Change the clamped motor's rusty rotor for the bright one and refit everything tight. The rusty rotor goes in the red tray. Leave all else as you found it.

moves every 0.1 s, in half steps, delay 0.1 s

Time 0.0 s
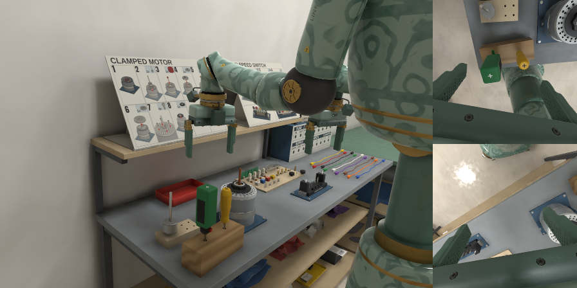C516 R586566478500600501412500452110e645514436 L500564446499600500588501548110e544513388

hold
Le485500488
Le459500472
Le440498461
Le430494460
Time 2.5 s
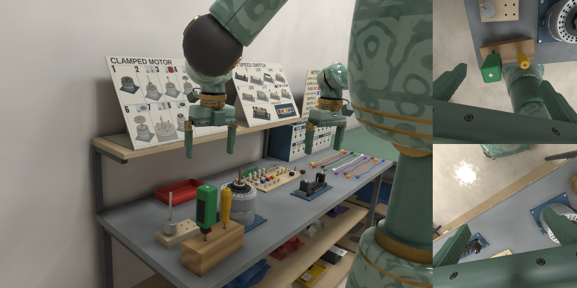C516 R585566478500600501412501452110e657500473 L500564446499600500588500548110e502497374

R509468505e503446556 L500466500
R518426515 L500420500
R523398519 L500392500e458460500
R523390523 L501384498498500499500
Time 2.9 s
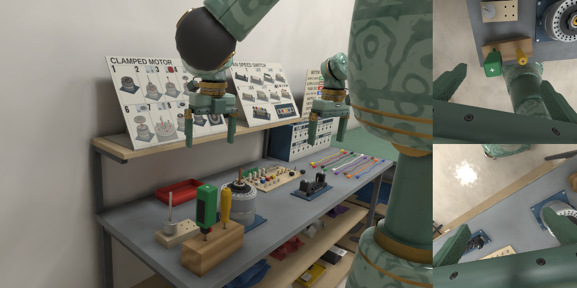C516 R588557480500600501412500452110e659490485 L500553446499600501588500548110e499495373

R523390523498500499500 L501384498
R522390523 L498384499
R522390523 L498418499
R523388523 L500462500
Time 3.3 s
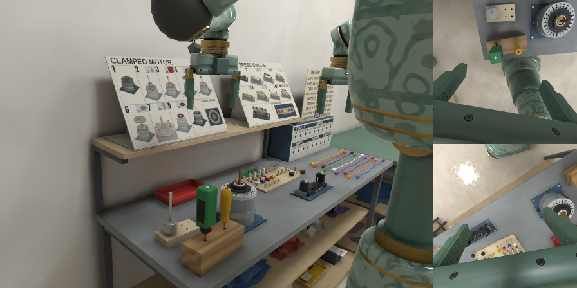C516 R593534485499600501412500452110e665478493 L500530446499600501588500548110e490485374

R524390521
R523390523
R523390523
R523390523498500499500e517428517
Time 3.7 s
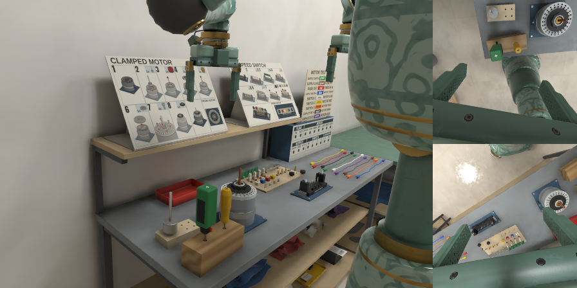C516 R598511490499600501412500452110e670463500 L500528446500600500588500548110e488482375

R523390523
R524392521
R516422514
R507464505
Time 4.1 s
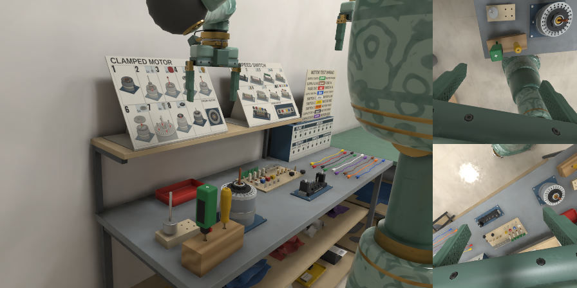C516 R603489495499600500412500452110e674447503 L500528446500600500588500548110e488482375

hold
hold
hold
L502496501
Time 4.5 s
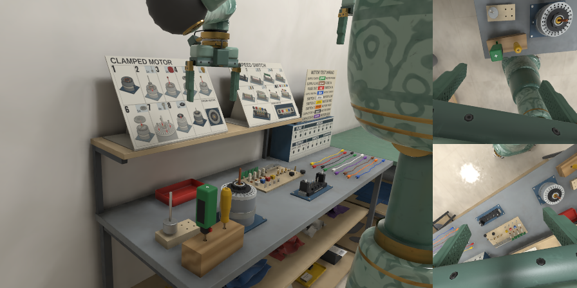C516 R603487495500600500412500452110e675444503 L500528446500600500588500548110e488482375

L510486508502500501500
L520470520505502498500
L531454531506504496500e487472531
L540440536506504496500e481458542
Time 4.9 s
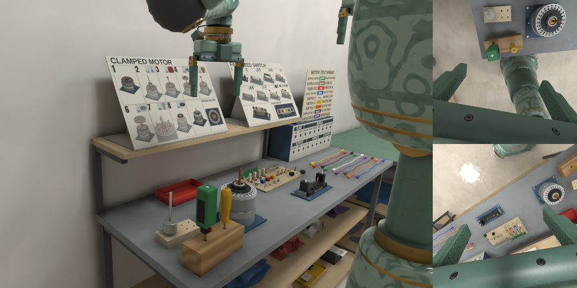C516 R603487495500600500412500452110e675444503 L503524449501600502588498547110e488481377

L547428534506502496500e479448548
L553422530504502495500e478438549
L553418519501504496500e480430548
L548420509e484426545
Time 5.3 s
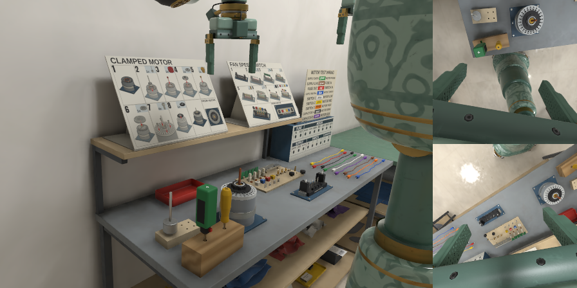C516 R603487495500600500412500452110e675444503 L513509456503600506589494545110e483471387

L543424499497500501500e486424539
L536434490495498502500e488424532
L530444483493496502500e490426522
L521454482493496502500e493436514
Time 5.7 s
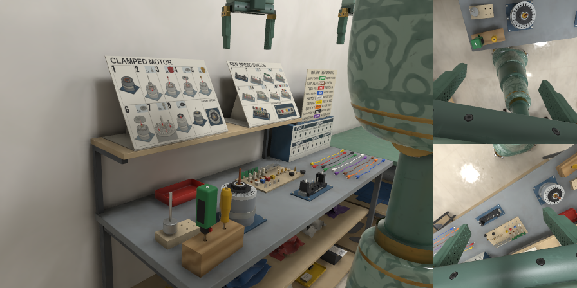C516 R603487495500600500412500452110e675444503 L521494455502600504589497545110e480455395

L512466483495496502500e497450509
L509478488495498502500e499468508
L505490493
R500500500 L501496498
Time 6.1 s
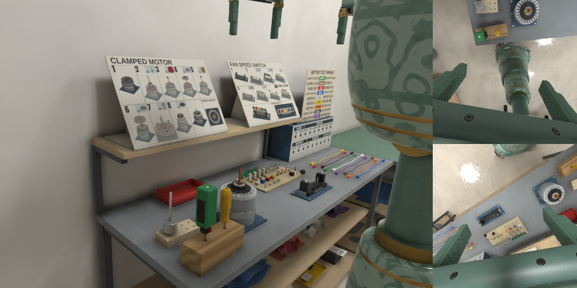C516 R603487495500600500412500452110e675444503 L524487452500600500588500548110e479444397

L500498500500500500500
hold
L501500498
B501499502
B505498507
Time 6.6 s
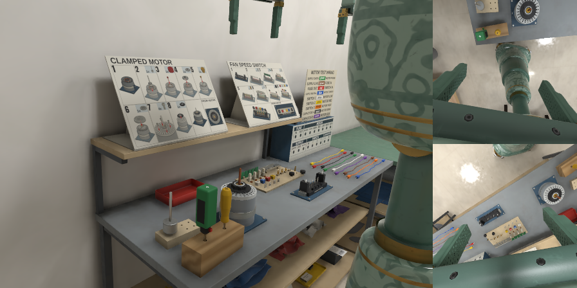C516 R603487495500600500412500452110e675444503 L524487452500600500588500548110e479444397

B509496514
R499500504 B514493521
B518491528
B522490534
